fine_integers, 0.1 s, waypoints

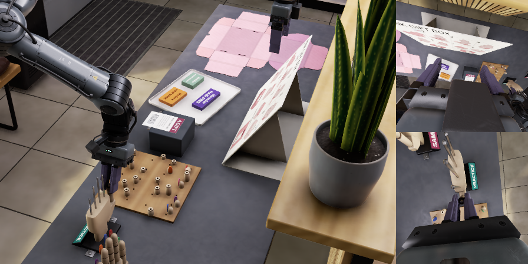R 274 -539 130, 0 -36 -93, -100 0 0, 15. L 575 -54 376, 0 0 -100, 0 -100 0, 94. Base. Camera 821 -1441 1163, -25 73 -63, 94 35 3
27414,-53888,12987,20237,-20200,3806,1471,57513,-5399,37639,31415,3,2,9400,0,0,0

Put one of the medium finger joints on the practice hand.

27382,-53852,12845,20345,-20287,3682,2671,57515,-5401,37656,31415,2,4,9400,-9,-64,-1
